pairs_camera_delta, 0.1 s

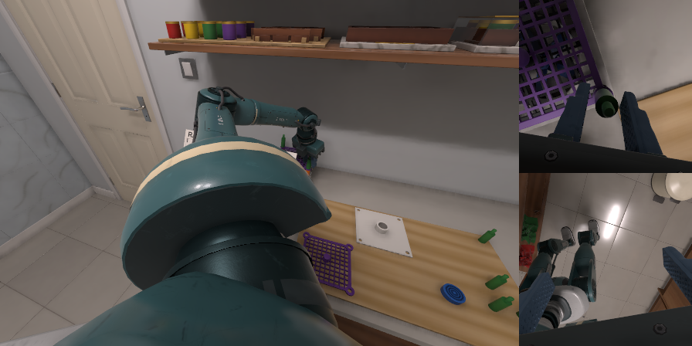R 317 287 -189, 0 79 62, 22 60 -77, 110. L 198 -44 782, 26 61 75, 65 47 -60, 32. Base. Head 77 38. Camera 587, 0 -79 -62

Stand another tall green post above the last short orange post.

R: position x=+0 y=+0 z=+0 | L: position x=+0 y=-5 z=-4 | head pan=-0.1 tilt=+0.0
